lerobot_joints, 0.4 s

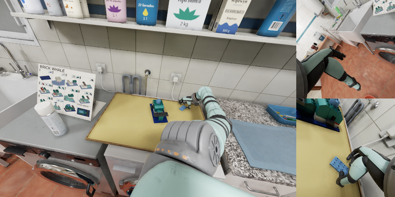R joints -34 51 61 53 111 -79 -37, 40 -788 878, 0 1 -100, 92 -39 0, 26, tips 13 12 91, 13 66 92, 5 36 63. L joints 76 55 -53 106 90 -105 96, 541 148 1095, 0 0 -100, -100 0 0, 81, tips 13 10 103, 18 -89 104, 3 -90 105. Torso joints 289. Base. Head -66 36. Camera 69 -82 1431, 28 -74 -61, -91 -41 7
{"right_j1.pos": -33.7, "right_j2.pos": 51.2, "right_j3.pos": 61.3, "right_j4.pos": 53.2, "right_j5.pos": 111.0, "right_j6.pos": -78.9, "right_j7.pos": -36.9, "right_grip.pos": 32, "right_thumb_x.pos": 12.7, "right_thumb_y.pos": 12.4, "right_thumb_z.pos": 90.8, "right_index_x.pos": 13.1, "right_index_y.pos": 65.6, "right_index_z.pos": 91.7, "right_middle_x.pos": 5.0, "right_middle_y.pos": 36.4, "right_middle_z.pos": 62.6, "left_j1.pos": 76.3, "left_j2.pos": 54.5, "left_j3.pos": -52.7, "left_j4.pos": 106.1, "left_j5.pos": 89.8, "left_j6.pos": -105.0, "left_j7.pos": 96.4, "left_grip.pos": 100, "left_thumb_x.pos": 12.7, "left_thumb_y.pos": 10.3, "left_thumb_z.pos": 103.3, "left_index_x.pos": 17.8, "left_index_y.pos": -89.0, "left_index_z.pos": 104.3, "left_middle_x.pos": 3.4, "left_middle_y.pos": -89.5, "left_middle_z.pos": 105.2, "t1.pos": 289.2, "forward.pos": 0.0, "left.pos": 0.0, "turn_left.pos": 0.0, "pan.pos": -65.9, "tilt.pos": 36.1}

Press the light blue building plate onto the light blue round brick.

{"right_j1.pos": -32.7, "right_j2.pos": 51.0, "right_j3.pos": 60.7, "right_j4.pos": 52.2, "right_j5.pos": 110.1, "right_j6.pos": -78.1, "right_j7.pos": -38.0, "right_grip.pos": 33, "right_thumb_x.pos": 12.8, "right_thumb_y.pos": 12.6, "right_thumb_z.pos": 90.8, "right_index_x.pos": 12.8, "right_index_y.pos": 65.4, "right_index_z.pos": 91.6, "right_middle_x.pos": 4.9, "right_middle_y.pos": 36.6, "right_middle_z.pos": 62.8, "left_j1.pos": 76.3, "left_j2.pos": 54.5, "left_j3.pos": -52.7, "left_j4.pos": 106.1, "left_j5.pos": 89.8, "left_j6.pos": -105.1, "left_j7.pos": 96.4, "left_grip.pos": 100, "left_thumb_x.pos": 12.7, "left_thumb_y.pos": 10.3, "left_thumb_z.pos": 103.3, "left_index_x.pos": 17.8, "left_index_y.pos": -89.0, "left_index_z.pos": 104.3, "left_middle_x.pos": 3.4, "left_middle_y.pos": -89.5, "left_middle_z.pos": 105.2, "t1.pos": 289.2, "forward.pos": 0.0, "left.pos": 0.0, "turn_left.pos": 0.0, "pan.pos": -65.9, "tilt.pos": 36.0}
